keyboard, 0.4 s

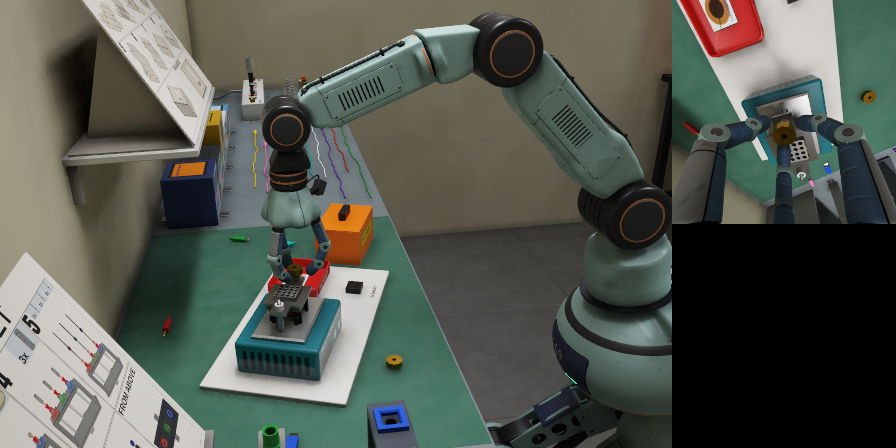R -91 525 966, -1 100 0, 50 0 -87, 36, tips 0 -26 146, 22 13 146, -23 13 146. Base. Camera 1469, -2 42 91, 100 4 0

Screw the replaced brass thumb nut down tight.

> q41 x14 thumb 0 7 0 index -5 -3 0 middle 7 -4 0
